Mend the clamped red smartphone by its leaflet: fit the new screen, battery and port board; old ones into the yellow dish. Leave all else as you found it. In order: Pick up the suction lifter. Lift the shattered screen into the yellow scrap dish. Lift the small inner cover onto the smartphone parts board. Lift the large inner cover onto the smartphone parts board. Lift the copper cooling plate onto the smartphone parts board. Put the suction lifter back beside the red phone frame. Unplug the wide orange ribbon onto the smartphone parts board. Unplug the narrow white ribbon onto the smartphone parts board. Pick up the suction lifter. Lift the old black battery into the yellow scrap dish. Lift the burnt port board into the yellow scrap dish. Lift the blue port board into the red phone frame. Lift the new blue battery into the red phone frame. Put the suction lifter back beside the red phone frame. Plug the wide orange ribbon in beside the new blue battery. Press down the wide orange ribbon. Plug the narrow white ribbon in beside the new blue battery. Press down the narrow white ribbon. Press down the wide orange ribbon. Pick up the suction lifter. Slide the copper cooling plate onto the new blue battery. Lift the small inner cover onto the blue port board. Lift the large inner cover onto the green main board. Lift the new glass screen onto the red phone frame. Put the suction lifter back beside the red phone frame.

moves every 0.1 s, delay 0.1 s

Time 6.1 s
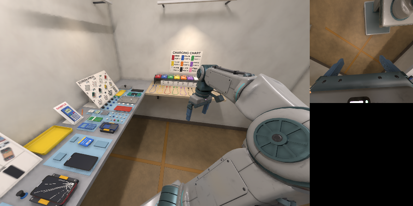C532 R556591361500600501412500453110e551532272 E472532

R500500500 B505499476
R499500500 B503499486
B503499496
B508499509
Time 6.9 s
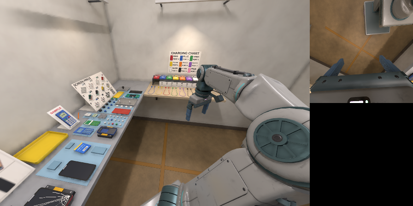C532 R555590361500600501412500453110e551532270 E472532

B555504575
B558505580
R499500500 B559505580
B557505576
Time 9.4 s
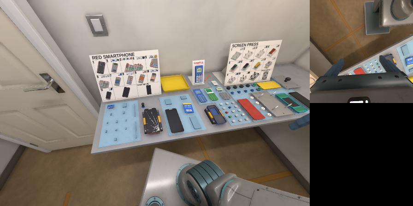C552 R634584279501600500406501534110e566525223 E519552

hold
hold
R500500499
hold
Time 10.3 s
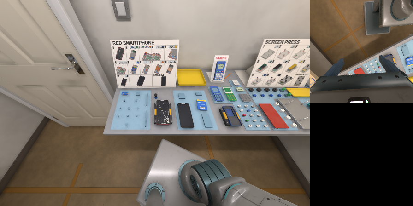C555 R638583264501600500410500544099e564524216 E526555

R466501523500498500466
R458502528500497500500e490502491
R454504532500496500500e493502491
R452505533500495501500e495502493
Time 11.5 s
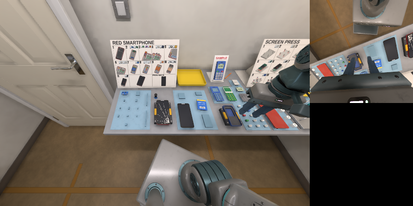C555 R586589300501600500404501529036e557523217 E526555

R453513533500495500500e497493527
R453514533500496500500
R452515533500496501500
R453516533501495501500
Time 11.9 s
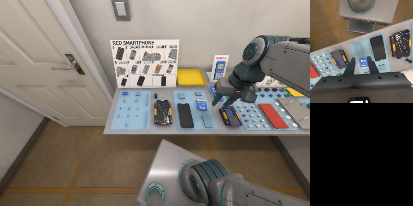C555 R566595314501600499403501523036e556520229 E526555

R454516533501495501500
R453517533501495501500
R453518533500495501500
R454519532500495500500
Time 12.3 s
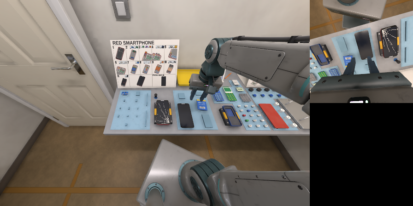C555 R546602328500600500401501516036e551518244 E526555

R454520532501495500500
R455521532501495501500
R455522532501495501500
R456523532501495500500
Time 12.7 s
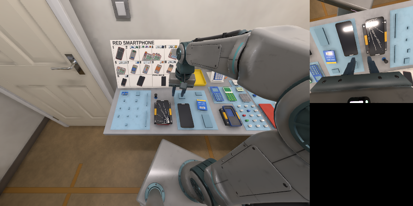C555 R527610341501600499400501509036e543519261 E526555

R457524531501495500500
R461524528501496501500e474514535
R466523525500497501500
R473520519
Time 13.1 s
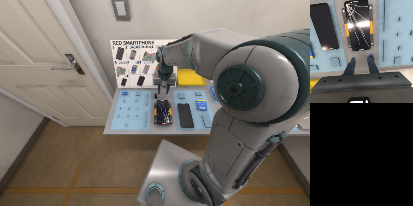C555 R510620353500600499400500502036e533524277 E526555

R481518514501499500500
R490514508
R496509503
R499504501
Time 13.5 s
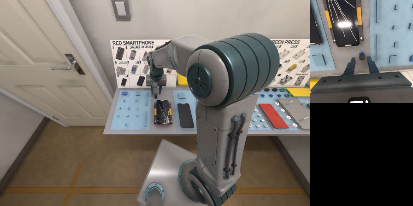C555 R501628359501600500400501500036e527528286 E526555

hold
hold
hold
R501511500
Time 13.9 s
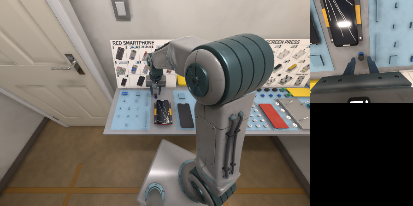C555 R501629359500600500400500500036e527529286 E526555

R501522501
R501524501
R500517500
R500511499501500501500
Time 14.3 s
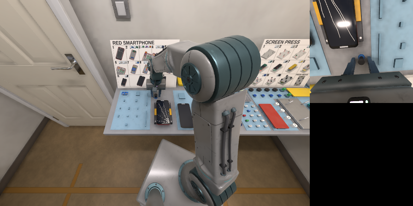C555 R501637360500600500400500500036e525530289 E526555

R500507500
hold
hold
R500500500500500500464
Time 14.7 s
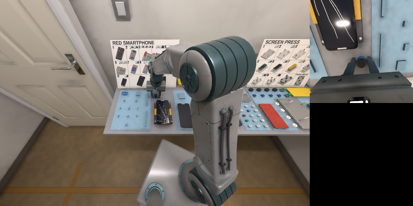C555 R501639360500600501400500500036e525531290 E526555

hold
hold
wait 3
R501495500
R501488498
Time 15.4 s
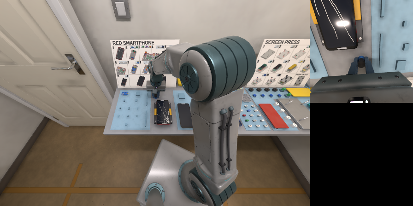C555 R501639360500600501400500500019e525531290 E526555

R503475493
R506469484
R511478469
R515488456
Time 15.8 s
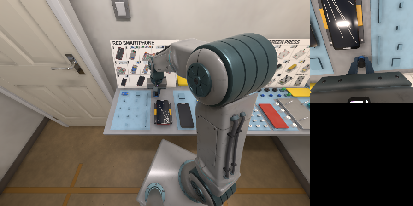C555 R502631357499600501400499500019e528528284 E526555

R516495451
R515498454
R514500460
R512501468
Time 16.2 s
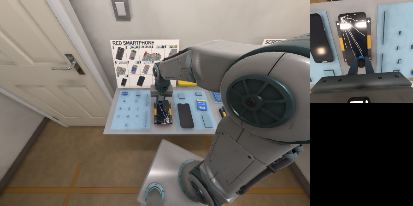C555 R508628338499600501400499500019e536521269 E526555

R507506480
R503510491
R501509497
R500506499
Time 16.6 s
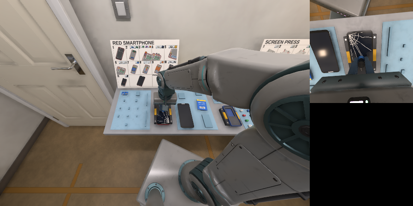C555 R511630329499600501400499500019e539519262 E526555

R500504500
R500504500
R500503500
hold
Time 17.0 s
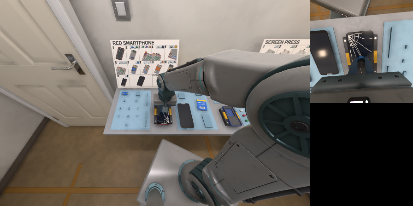C555 R511632328499600501400499500019e539520263 E526555

R500501500
R500499500
R500498500
R500496500
R500492500
R501490500
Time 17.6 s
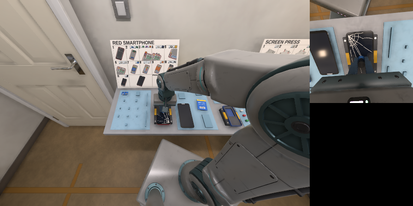C555 R511631328500600501400500500019e539519263 E526555

hold
R500498500
hold
hold
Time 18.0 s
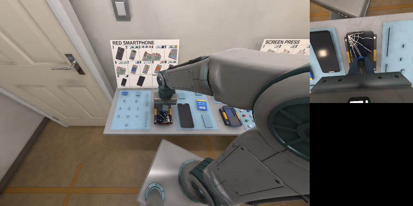C555 R512629328499600501400499500019e540519261 E526555

R504496501
R510492502500498500500
R524492505500493500500
R536494509500489500500
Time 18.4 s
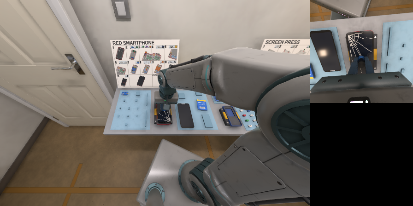C555 R513627329500600501400500499019e541519260 E526555

R544497512500485500500
R546499515500482499500
R546500518500480499500
R544500522500480500500
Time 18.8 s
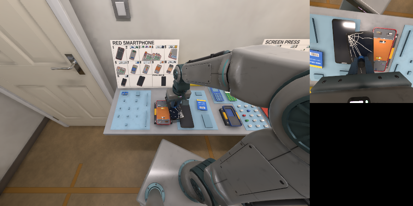C555 R530625333499600501402500479019e543519260 E526555

R542500525500481500500
R540500527500481499500
R538500531500480499500
R535500534501480500500
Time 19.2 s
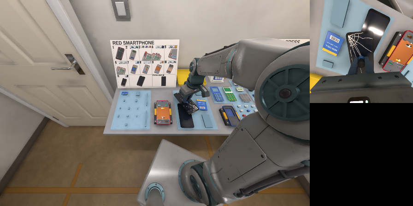C555 R548625343500600500412500452019e544520268 E526555

R531500538501480500500e500511535
R527500541501480500500
R522500544500480500500
R519500545500481500500
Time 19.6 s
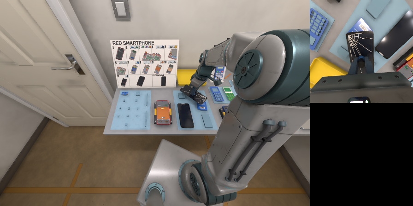C555 R561626359500600500430500429019e545525283 E526555

R514500546501481500500
R510500547501481500500
R507500548501480500500
R504500549501481500500
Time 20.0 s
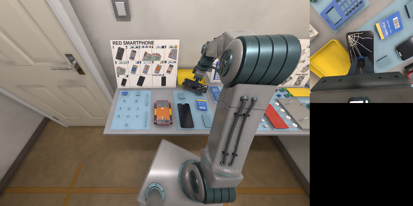C555 R568626378500600500452500412019e548533299 E526555

R501501547501483500500
R499503543501485500500
R498507534501489500500
R498510524500493500500
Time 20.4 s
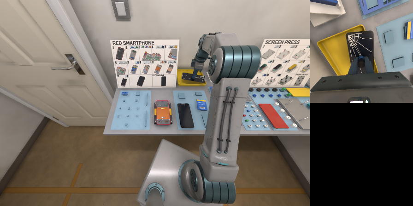C555 R569626397500600500476500403019e552546314 E526555

R498510513500496500500
R499509505
hold
hold
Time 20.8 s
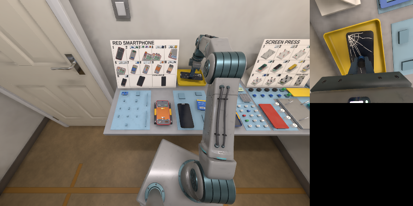C555 R568630404500600500483500401019e553552320 E526555

R500500500
hold
R500501500
R500505500
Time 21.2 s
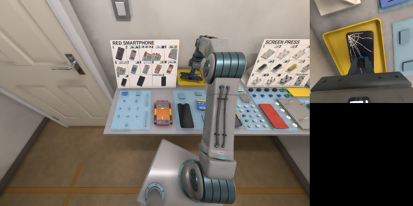C555 R568631404500600500483500402019e553552320 E526555

R500510499500501499500
R500514499
R500514499e495504503
R500511500
